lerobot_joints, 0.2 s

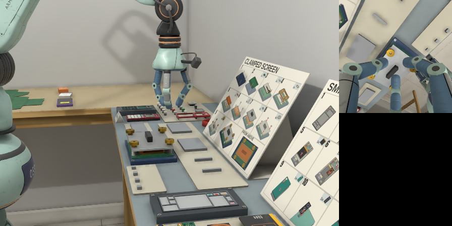R joints 12 17 100 2 54 159, 462 -98 171, 0 0 -100, -99 -13 0, 30, tips 0 -23 146, 20 11 146, -20 12 146. Torso joints 274. Base. Camera 250 -1191 410, 18 95 -24, 98 -19 -1
{"j1.pos": 12.0, "j2.pos": 17.3, "j3.pos": 100.3, "j4.pos": 2.0, "j5.pos": 54.4, "j6.pos": 159.2, "grip.pos": 21, "thumb_x.pos": 0.0, "thumb_y.pos": -23.0, "thumb_z.pos": 146.3, "index_x.pos": 20.2, "index_y.pos": 11.3, "index_z.pos": 146.4, "middle_x.pos": -19.8, "middle_y.pos": 11.9, "middle_z.pos": 146.4, "t1.pos": 273.6, "forward.pos": 0.0, "left.pos": 0.0, "turn_left.pos": 0.0}

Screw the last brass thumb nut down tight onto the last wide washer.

{"done": true}
